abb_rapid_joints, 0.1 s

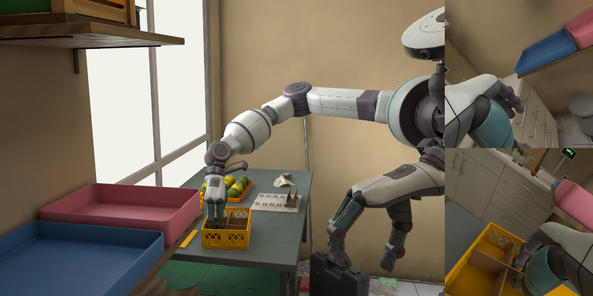R joints -54 128 61 92 134 -40 -63, 746 -214 52, 1 7 -100, 24 97 7, 0, tips 21 48 153, 34 67 155, 8 68 154. L joints 131 106 -92 136 62 -62 45, 536 489 273, 21 3 -98, -97 -13 -21, 59, tips 21 -18 154, 34 -97 155, 9 -98 155. Torso joints 415. Base. Camera 788 1089 574, -5 -98 -19, -100 5 -2
T_ROB_R: MoveAbsJ [-54.1,127.8,61.4,92.1,133.7,-39.6,-63.2], vmax, fine, tool0;
T_ROB_R: g_MoveTo 0.0;
T_ROB_R: Set_thumb [21.1,47.6,152.9];
T_ROB_R: Set_index [33.7,66.7,154.8];
T_ROB_R: Set_middle [8.4,68.5,153.9];
T_ROB_L: MoveAbsJ [131.5,105.8,-92.3,136.4,62.0,-61.6,44.5], vmax, fine, tool0;
T_ROB_L: g_MoveTo 59.4;
T_ROB_L: Set_thumb [20.8,-17.9,153.5];
T_ROB_L: Set_index [33.9,-97.4,154.5];
T_ROB_L: Set_middle [9.1,-98.1,154.6];
Set_torso [414.7];
Set_base [0.0,0.0,0.0];

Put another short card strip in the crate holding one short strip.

T_ROB_R: MoveAbsJ [-54.2,127.8,61.5,92.1,133.7,-39.6,-63.2], vmax, fine, tool0;
T_ROB_R: g_MoveTo 0.8;
T_ROB_R: Set_thumb [21.2,47.1,152.8];
T_ROB_R: Set_index [33.7,67.3,154.6];
T_ROB_R: Set_middle [8.4,69.4,153.8];
T_ROB_L: g_MoveTo 59.8;
T_ROB_L: Set_thumb [20.8,-18.0,153.6];
T_ROB_L: Set_index [33.9,-98.4,154.5];
